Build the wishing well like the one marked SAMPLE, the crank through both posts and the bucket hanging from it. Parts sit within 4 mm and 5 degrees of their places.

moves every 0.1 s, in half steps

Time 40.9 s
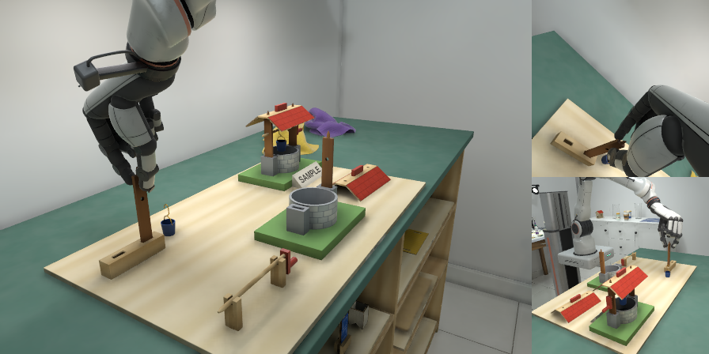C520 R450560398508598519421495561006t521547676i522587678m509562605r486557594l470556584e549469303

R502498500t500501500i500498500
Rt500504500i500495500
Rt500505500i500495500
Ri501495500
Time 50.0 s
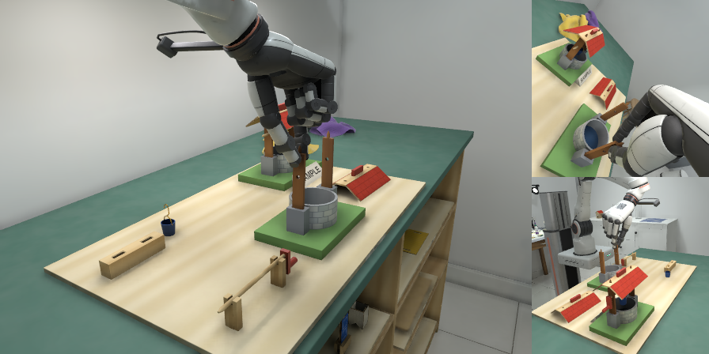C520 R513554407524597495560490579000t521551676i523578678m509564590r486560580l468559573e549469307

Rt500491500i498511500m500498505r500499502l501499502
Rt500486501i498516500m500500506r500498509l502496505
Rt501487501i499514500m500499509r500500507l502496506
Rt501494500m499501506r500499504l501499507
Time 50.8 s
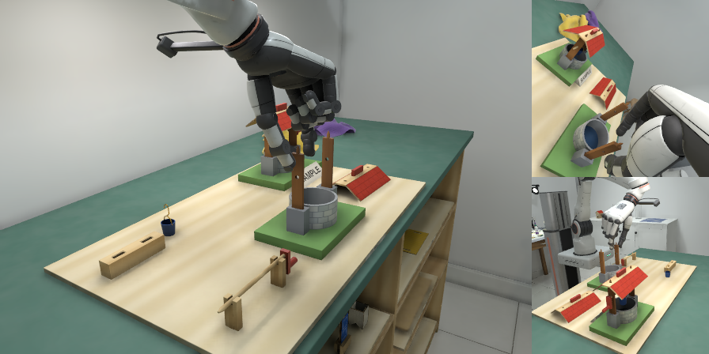C520 R513554407524597495560490579023t521536677i522596678m509563602r486558591l469556584e549469307

Rm500500502r500500503
Rm500499502r500499502
Rl501500500
Rm500499501
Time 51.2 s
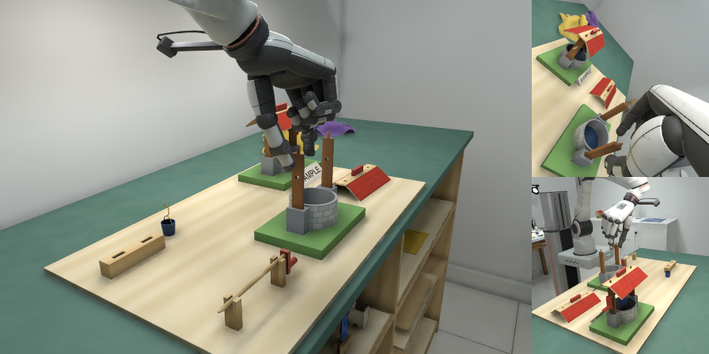C520 R513554407524597495560490579023t521536677i522597678m509562605r486557593l469556585e549469307

hold
R502490498
R502478498
R502464500
R502454500
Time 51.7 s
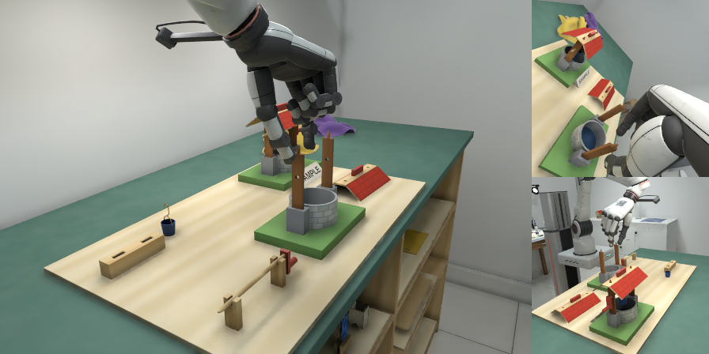C520 R513550407524597495560490579022t521536677i522597678m509561605r486557594l470556585e550469306

R501456494500492500500
R499468484500480502500
R499478476501470504500
R498484468501466506500
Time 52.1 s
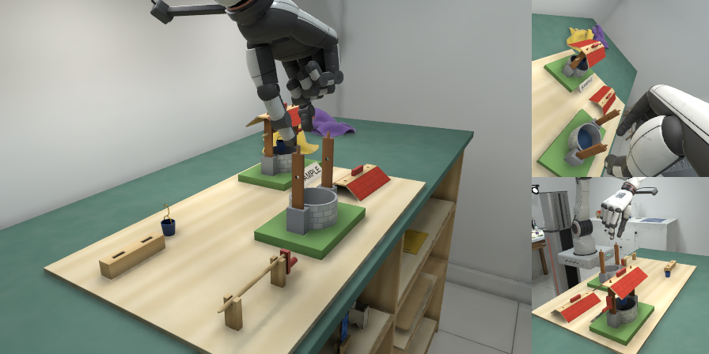C520 R512542405523597498549490587022t521536677i522597678m509561605r486557594l470556585e556467300

R495492464501464506500
R494502462501464506500
R495510464499464506500
R495514466497464507500
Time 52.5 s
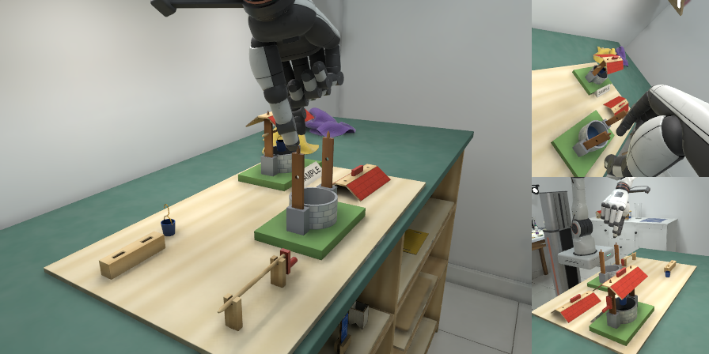C520 R510543397519598504524492597022t521536677i522597678m509561605r486557594l470556585e566465288

R495518466497464507500
R498522470499464506500
R498524472499466506500
R497524474497466507500
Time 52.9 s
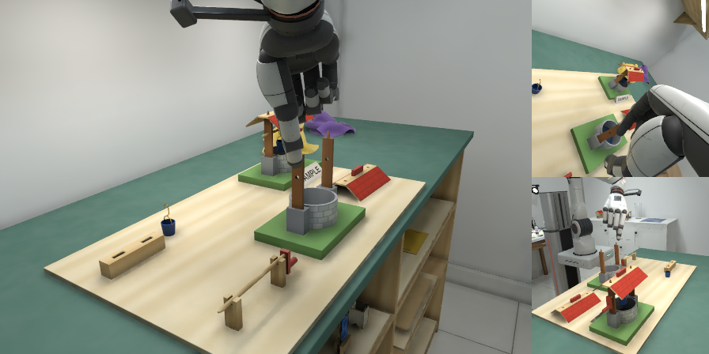C520 R509548391514599507497493600022t521536677i522597678m509561605r486557594l470556585e575465279

R498524478495464507500
R498526480497464507500
R498528480497464507500
R498530480495464505500
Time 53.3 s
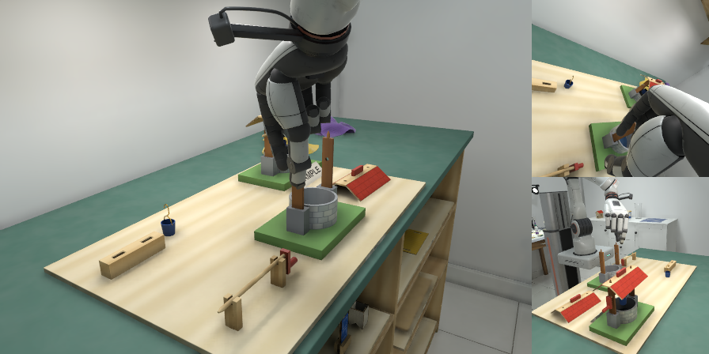C520 R508554386508599507469495595022t521536677i522597678m509561605r486557594l470556585e579466272

R499532484495464505500
R499532484495464505500
R501532485495466505500
R501532485495466505500
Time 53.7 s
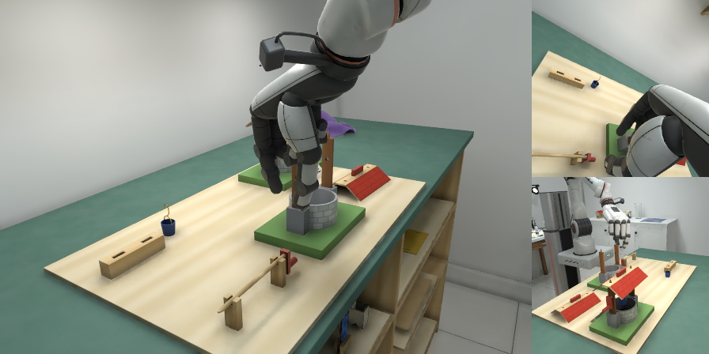C520 R507561382504600505445498583022t521536677i522597678m509561605r486557594l470556585e579466270

R500532488495466503500
R498534488495466503500
R498534490495468503500
R501530494495472503500
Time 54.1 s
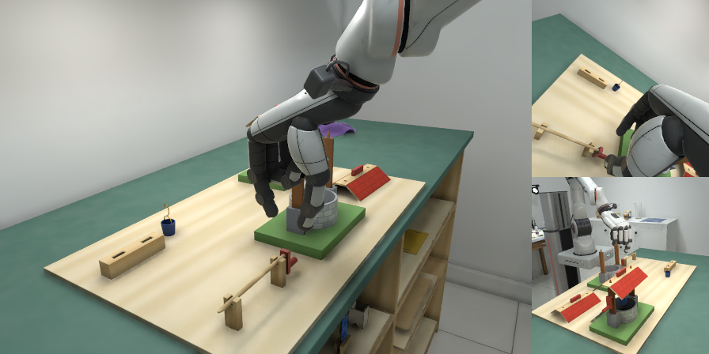C520 R506568379501600503425499567022t521536677i522597678m509561605r486557594l470556585e575466273

R499524496494476501500
R499516496496482501500
R500510498498490502500
hold
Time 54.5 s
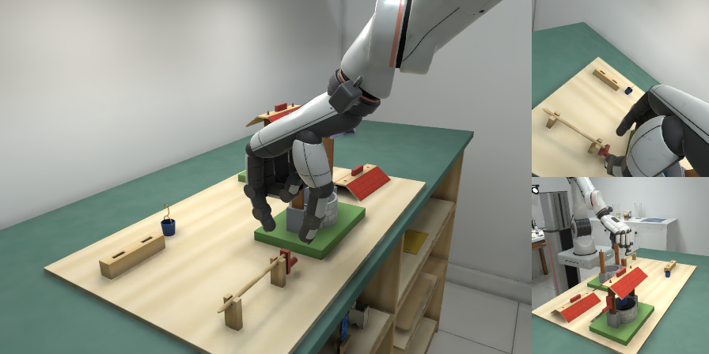C520 R506572378500600501417500555022t521536677i522597678m509561605r486557594l470556585e572465277

hold
hold
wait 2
R500502500
hold
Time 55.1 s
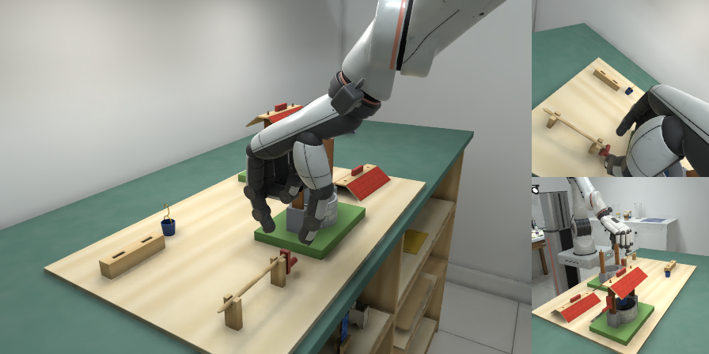C520 R506573378500600500417499555022t521536677i522597678m509561605r486557594l470556585e572465277

hold
hold
R500510498t500506500i500494500
R498524498
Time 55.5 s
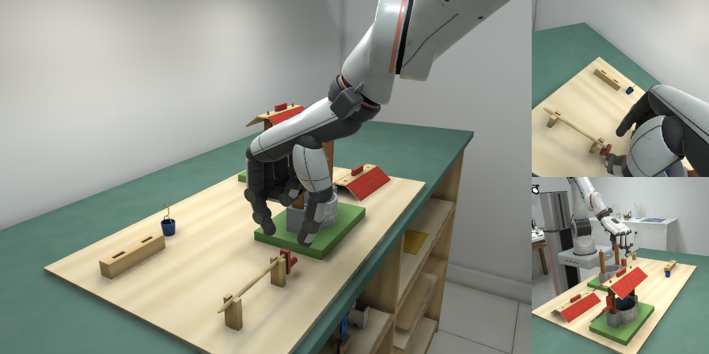C520 R506574378500600500417499555017t521539677i522593678m509561605r486557594l470556585e572465278

R498532498500498500500t500505500
R500532500t500503499i500496499
R502528500t500506498i500493498m500500496r500501497l500500497
R502522500t500501500i499500500m500500501r500500501l500499500
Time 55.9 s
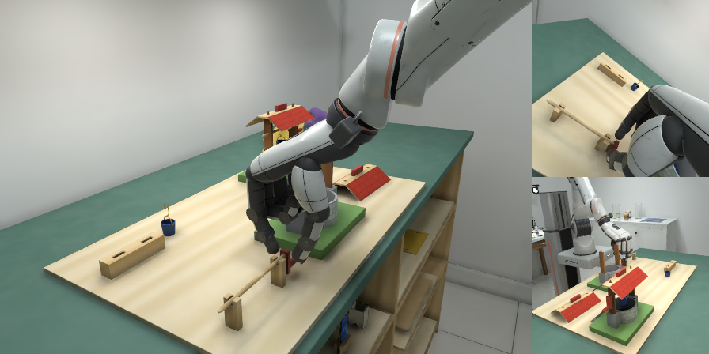C520 R506581378500600500416500555008t522545675i522587677m509561603r486557592l470556583e571465281

R500512500t500499501r500500501l500500501
hold
hold
Rt500503500i500497500
Rt500505500i501495500
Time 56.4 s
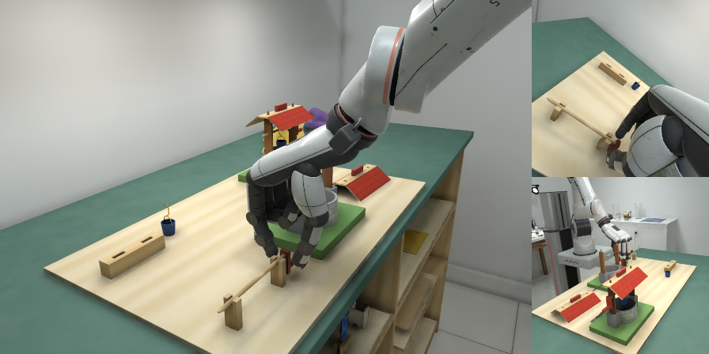C520 R505582378500600500416499555011t521544677i521590678m509561606r486557594l470556585e570465282

Rt500505500i501494500
Rt500505500i501494500
Rt500504500i500495500
Rt500504500i501495500
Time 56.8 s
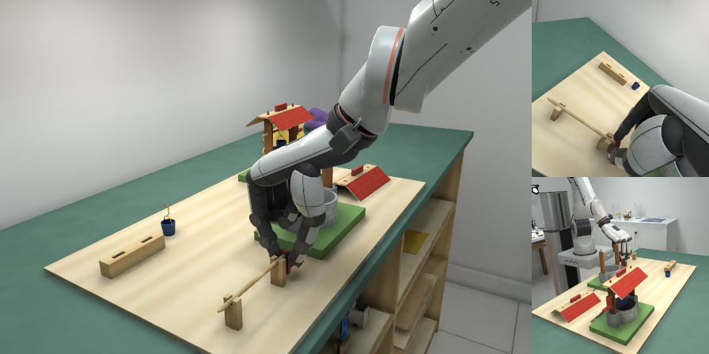C520 R505582378500600500416499555001t522550677i523583679m509561606r486557594l470556585e570465282

Rt500501499i500497499m500500499
Rt500505498i501494498m500500497r500500498l501500498
Rt500507497i501492497m500499495r500500496l501501496
Ri501493498m500500495r500500496
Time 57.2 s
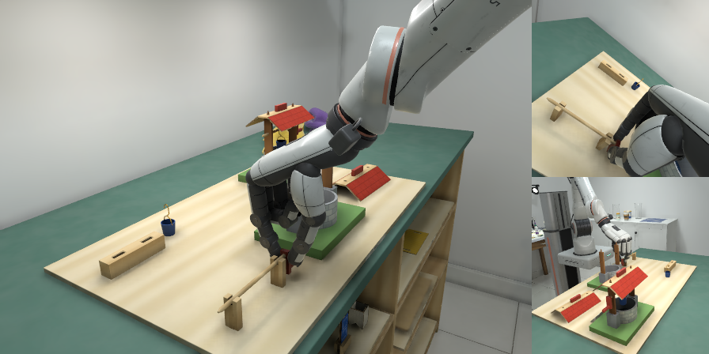C520 R505582378500600500416499555000t522551676i523582678m509561603r486557592l470556583e570465282

Rt500507498i501493498m500500495r500500496l501501496
Rm500500495r500500496l501501497
Rm500500496r500500496l500501497
R502496500m500500496r500501496l500500497
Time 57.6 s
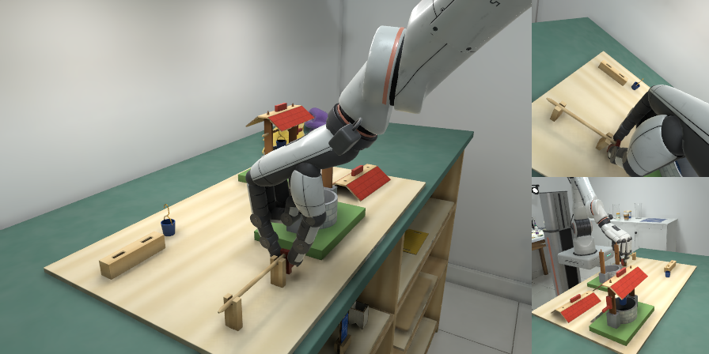C520 R505582378500600500416499555000t521551676i523582678m509562597r486557586l470557578e570465282

R500484500m500500496r500501496l500501497
R500468500m500500496r500501496l500501497
R505450503m500500496r499501497l500501497
R514438507
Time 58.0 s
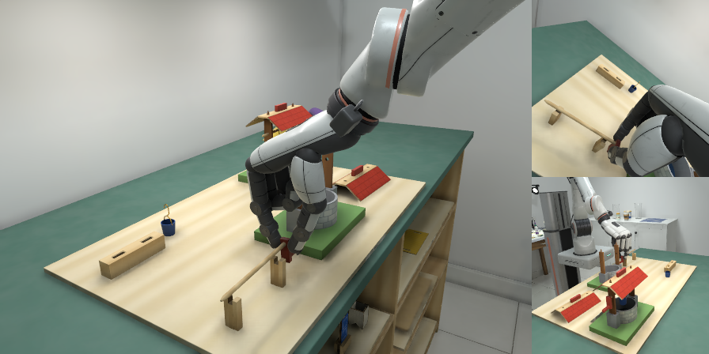C520 R506576378500600501416499555000t521551676i523582678m510562592r486558582l469558574e572465279

R531430520t501507499m500502498r499502498l500501498
R546428536
R559438549
R569454557m500501499r500502499
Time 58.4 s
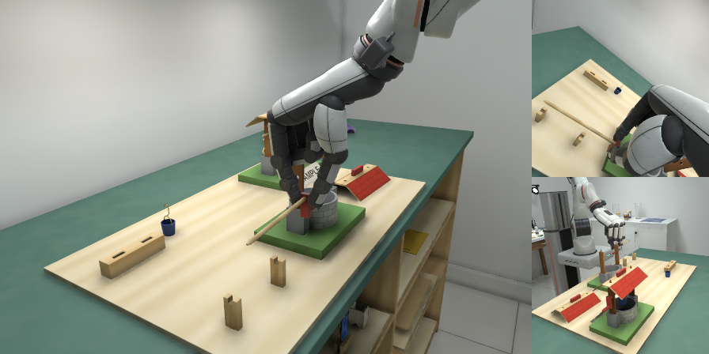C520 R515561385499600501416499555001t521551677i523582678m510564590r486560580l469560572e571465276

R572468565497500496500
R573476569
R572486575
R570494576
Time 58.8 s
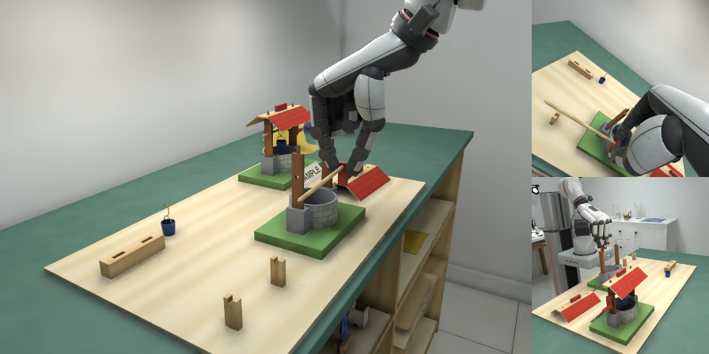C520 R531555400500600500416500555001t521551677i523582678m510565589r486561579l469560572e569464287

R565498579
R562500583
R556504585
R552508585
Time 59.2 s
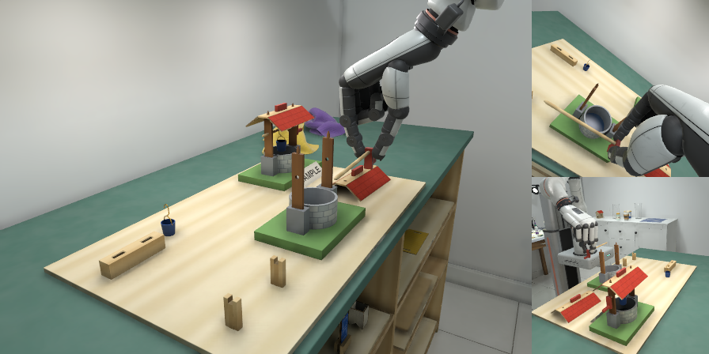C520 R544556418500600499416500555001t521551677i523582678m510565589r486561579l469560572e570467304

R544510587
R541512594502502498500
R533514593
R527516594
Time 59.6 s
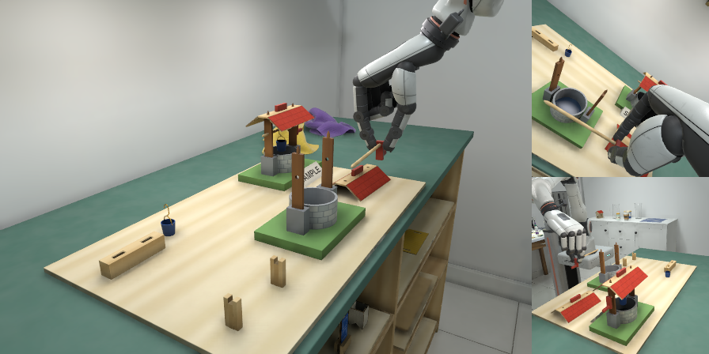C520 R554558438501600498417501555001t521551677i523582678m510565589r486561579l469560572e573473324

R518516596
R507514593
R492512583
R479508566
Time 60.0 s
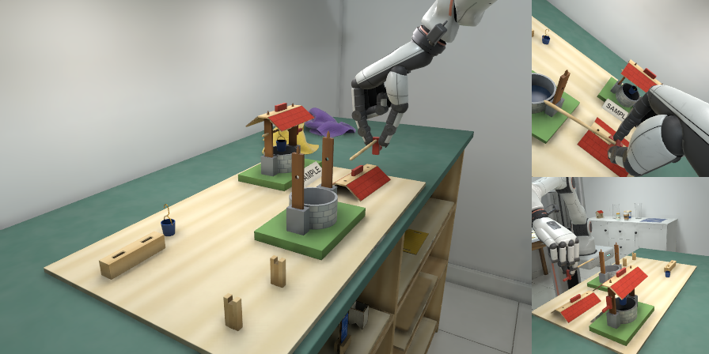C520 R556562458501600498417502555001t521551677i523582678m510565589r486561579l469560572e575486343

R470502543
R472500522
R483496507
R492496502
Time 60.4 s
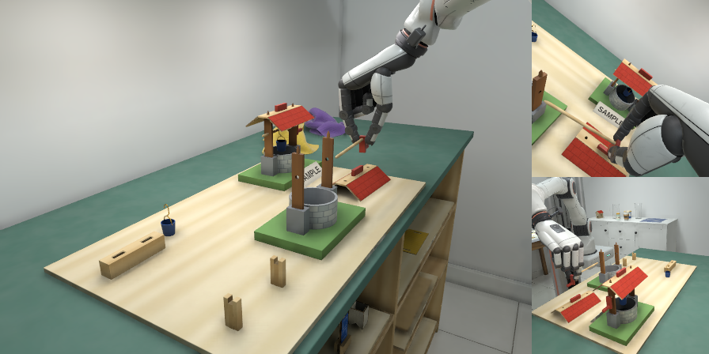C520 R551563465501600499417502555001t521551677i523582678m510565589r486561579l469560572e574491349

hold
Rt502507498
hold
hold
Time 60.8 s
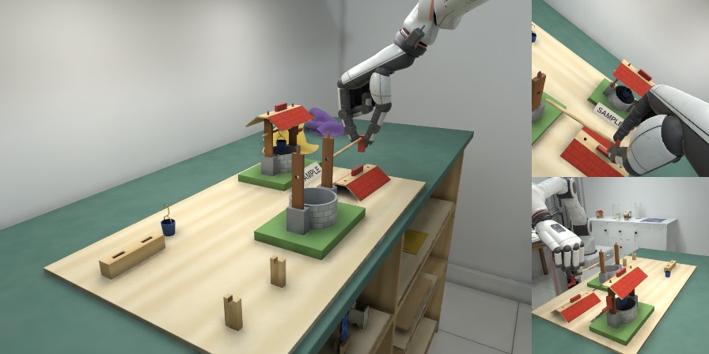C520 R551563465501600499417501555001t522551677i523582678m510565589r486561579l469560572e574491348

R499496496
hold
R499496496
hold
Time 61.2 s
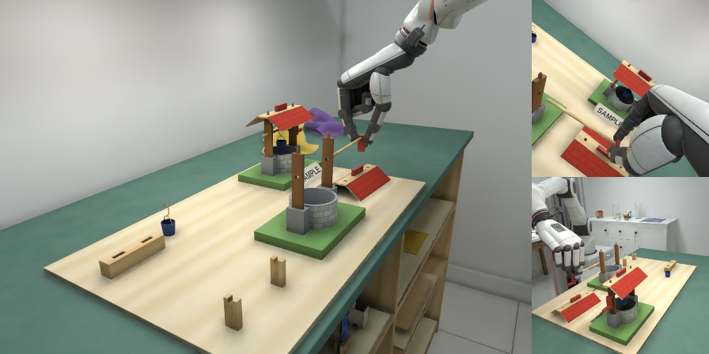C520 R551562465501600499417501555001t522551677i523582678m510565589r486561579l469560572e573491348

hold
R498498492500500502500
R495498487503500505500
R494498483
R493496483
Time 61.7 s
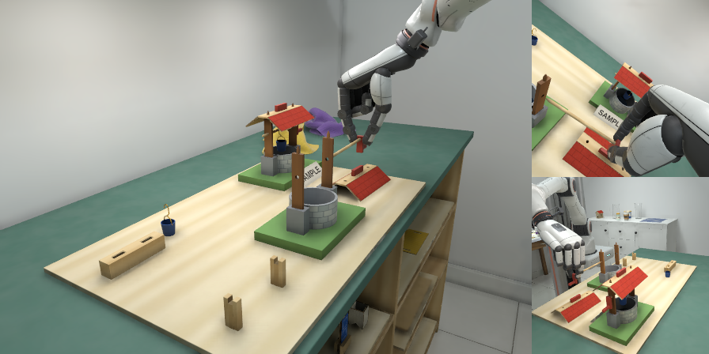C520 R550563463499600501417498555001t522551677i523582678m510565589r486561579l469560572e574488346

R491498486
R491498486
R491498484
R490498480
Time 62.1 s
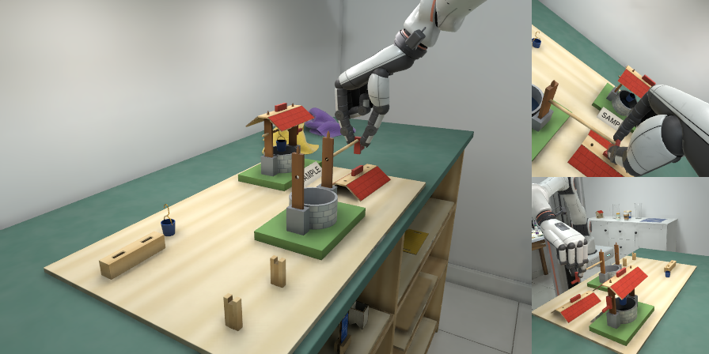C520 R548563460498600501417498555001t522551677i523582678m510565589r486561579l469560572e573486343

R487498474
R481496469
R476496462
R472498455
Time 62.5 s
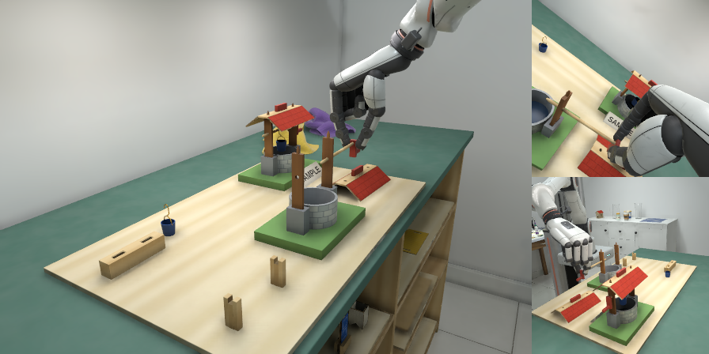C520 R544562454498600501417498555001t522551677i523582678m510565589r486561579l469560572e571481337

R472498453
R472498455
R476496460
R479498466
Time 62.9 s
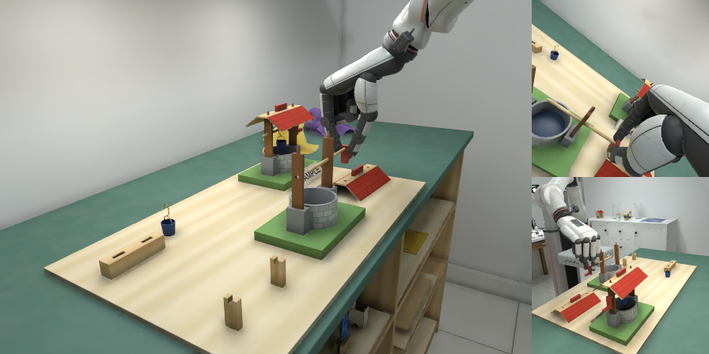C520 R538563445499600501417498555001t522551677i523582678m510565589r486561579l469560572e569476329

R482498471
R488498480
R494496489
hold
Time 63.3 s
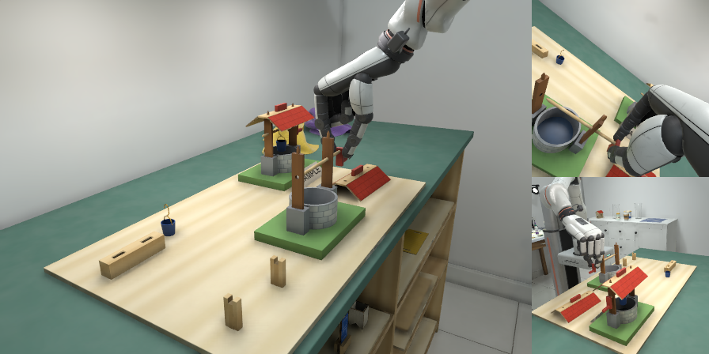C520 R535562440499600501417498555001t522551677i523582678m510565589r486561579l469560572e568474325

hold
hold
R496500493498500502500
R494500489499498504500
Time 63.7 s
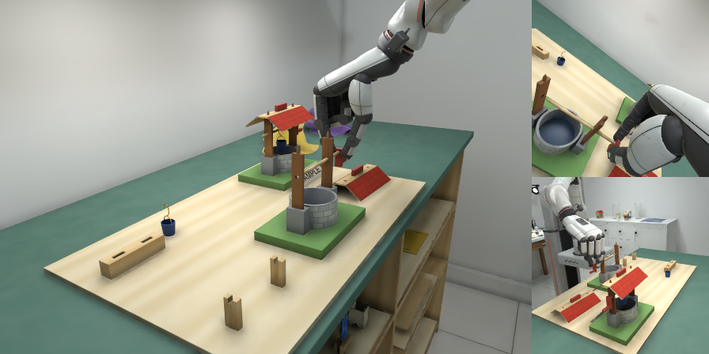C520 R534563440497600500417498555001t522551677i523582678m510565589r486561579l469560572e568474325

R493500487
R493498487
R491496486
R491496484
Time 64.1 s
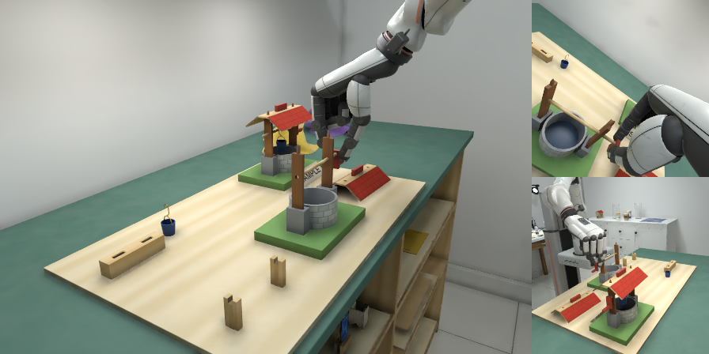C520 R533563437497600500416497555001t522551677i523582678m510565589r486561579l469560572e568473323

R488498480
R487500478
R487498478
R490498482
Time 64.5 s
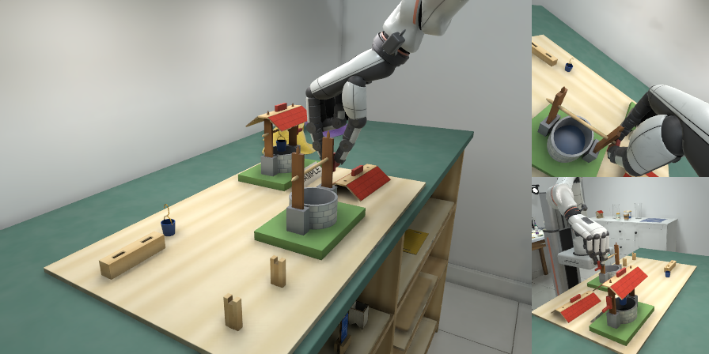C520 R530563433497600501416497555001t522551677i523582678m510565589r486561579l469560572e567472320

R493498487
hold
hold
hold
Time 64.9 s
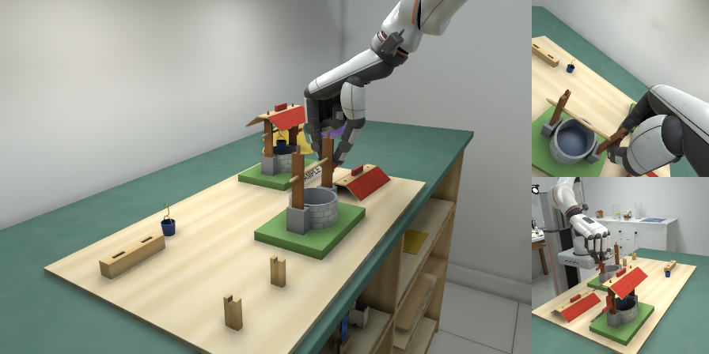C520 R529563432497600500416497555001t522551677i523582678m510565589r486561579l469560572e567471319

hold
Rt500505498i501494498
Rt500502499i500498499
Rt500499500i500501500
Rt500499500i500502500
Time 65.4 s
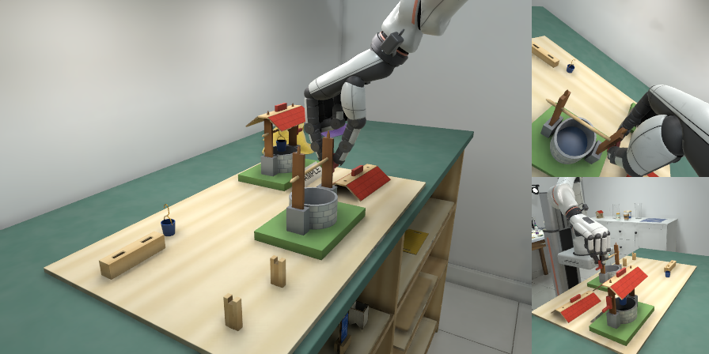C520 R529563432497600500416497555003t522550677i523582678m510565589r486561579l469560572e567471319

Rt500498500i500502500
Rt500498500i499502500
Rt500495500i499505500m500499502r500499502l500499502
Rt500490500i499510500m499501505
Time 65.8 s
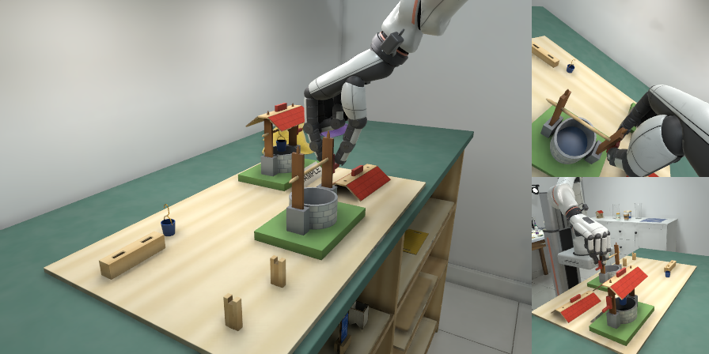C520 R529563432497600500416497555007t521547677i522585678m510564590r486561580l469559572e567471319

Rt500489500i499511500m499499507r500497508l501497507
Rt500493500m499498511r500498505l501498504
Rr500496506l501498507
Rm500500503r500497505l501499506
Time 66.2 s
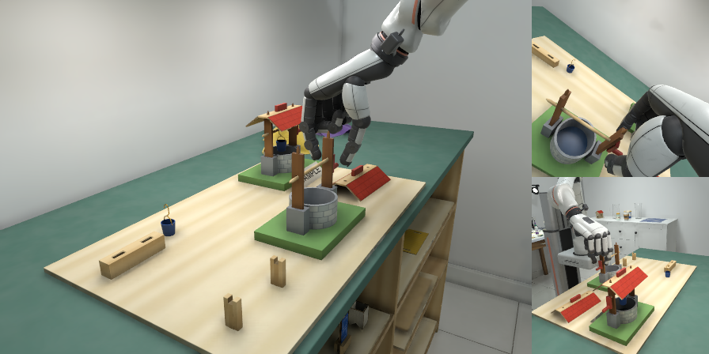C520 R529563432497600500416497555021t521537677i521596678m509562600r486558586l469556578e567471319

Rm500500503
Rm500500503r500500503
Rr500501502l500500501
Rm500500502
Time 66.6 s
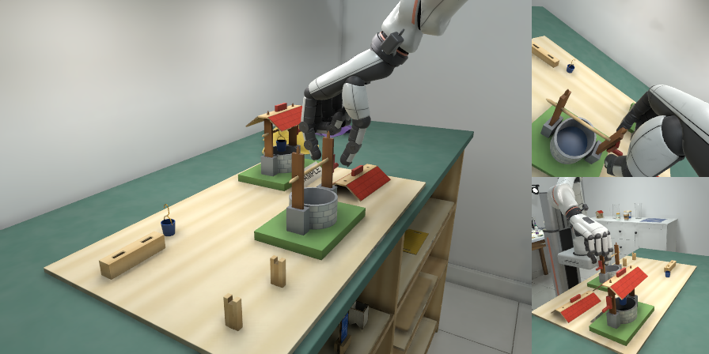C520 R529563432497600500416497555022t521536677i521597678m509562604r486556592l470555584e567471319

Rr500501502
Rr500501501
hold
hold
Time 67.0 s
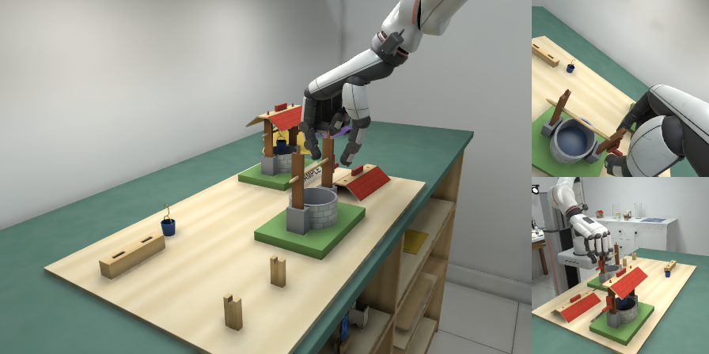C520 R529563432497600500416497555022t521536677i521597678m509561605r486557593l469555584e567471319

hold
hold
hold
hold
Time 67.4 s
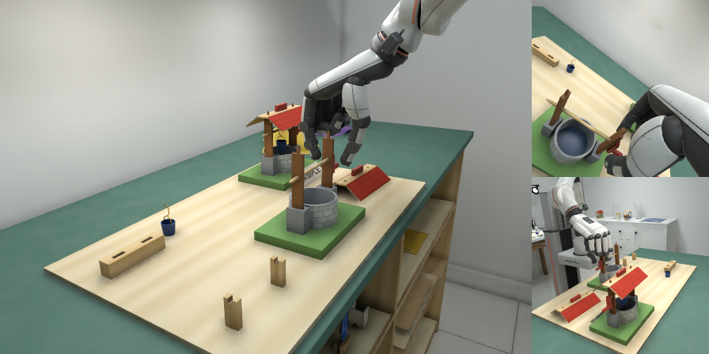C520 R529563432497600500416497555022t521536677i521597678m509561605r486557593l469555584e567471319

hold
hold
hold
hold
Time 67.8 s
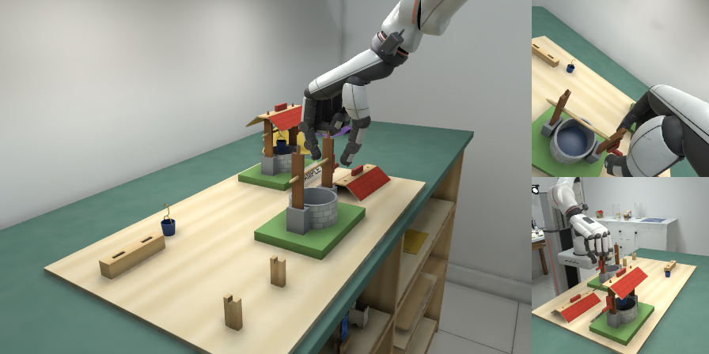C520 R529563432497600500416497555022t521536677i521597678m509561605r486557593l469555584e567471319

hold
R502486502t500499500
R505472503
R507460505
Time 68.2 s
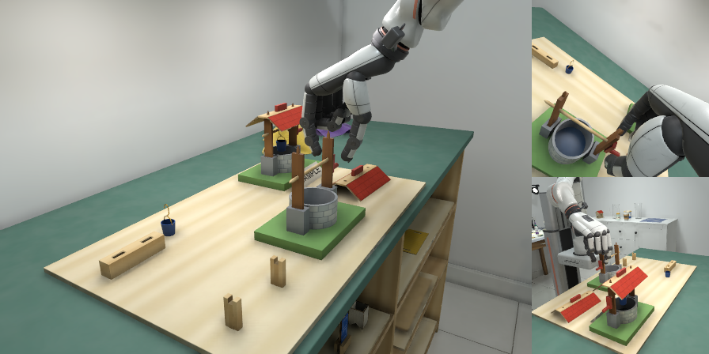C520 R530560433497600500416497555022t521536677i521597678m509561605r486557593l469555584e567471319

R505452505
R495440505500490500500
R478432502500478500500
R450438494500472498500
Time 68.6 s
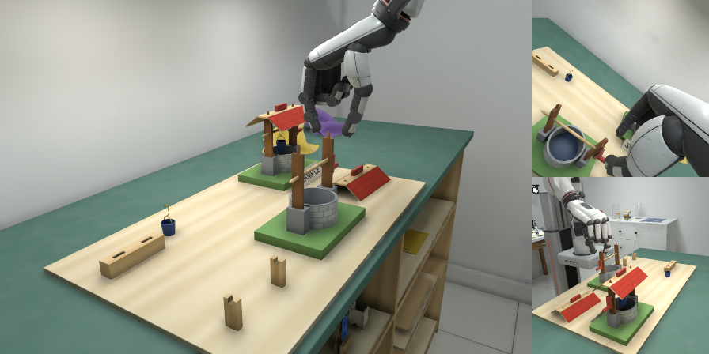C520 R529548434497600500412497548023t521535677i521597678m509561605r486557593l469555584e567472320

R423450485500470498500
R407472476500470498500
R405488472500470500500
R402504471500470500500
